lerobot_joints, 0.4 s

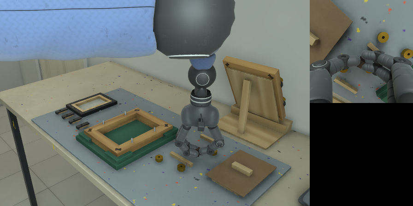R joints 95 50 -114 92 -70 2 3, 797 -417 38, 1 0 -100, -62 78 -1, 1, tips 0 -14 158, 15 9 159, -15 11 161. Torso joints 719. Base. Camera 154 -921 614, 61 66 -44, 73 -68 -1
{"j1.pos": 95.2, "j2.pos": 49.8, "j3.pos": -113.7, "j4.pos": 91.7, "j5.pos": -70.0, "j6.pos": 2.0, "j7.pos": 3.2, "grip.pos": 1, "thumb_x.pos": 0.0, "thumb_y.pos": -13.6, "thumb_z.pos": 158.4, "index_x.pos": 15.2, "index_y.pos": 8.9, "index_z.pos": 159.2, "middle_x.pos": -15.2, "middle_y.pos": 10.8, "middle_z.pos": 160.8, "t1.pos": 719.0, "forward.pos": 0.0, "left.pos": 0.0, "turn_left.pos": 0.0}

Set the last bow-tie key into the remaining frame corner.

{"j1.pos": 98.0, "j2.pos": 48.1, "j3.pos": -112.5, "j4.pos": 101.4, "j5.pos": -72.9, "j6.pos": 1.5, "j7.pos": 5.5, "grip.pos": 0, "thumb_x.pos": 0.0, "thumb_y.pos": -11.6, "thumb_z.pos": 157.4, "index_x.pos": 15.2, "index_y.pos": 9.4, "index_z.pos": 159.5, "middle_x.pos": -15.2, "middle_y.pos": 7.4, "middle_z.pos": 159.3, "t1.pos": 718.8, "forward.pos": 0.0, "left.pos": 0.0, "turn_left.pos": 0.0}
